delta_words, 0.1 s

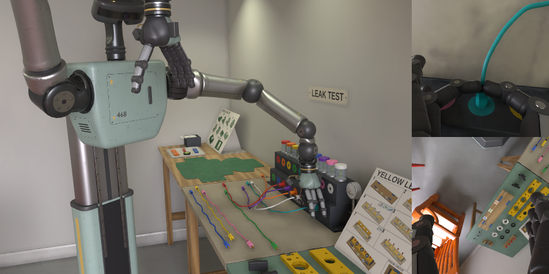R -103 45 874, 0 100 0, 67 0 75, 126, tips 0 -75 145, 23 74 147, 0 74 147, -23 74 147. L 383 582 1393, 1 99 -12, -19 11 97, 1, tips 0 12 129, 23 -79 145, 0 -6 130, -23 -78 145. Base. Camera 628, -1 20 98, 100 4 0

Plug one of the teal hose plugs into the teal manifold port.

R right 4 away 1 tipaway 0 L right 5 near 1 tipright 1 close 1t500486491i500500500m500519485r500500500 B500501500
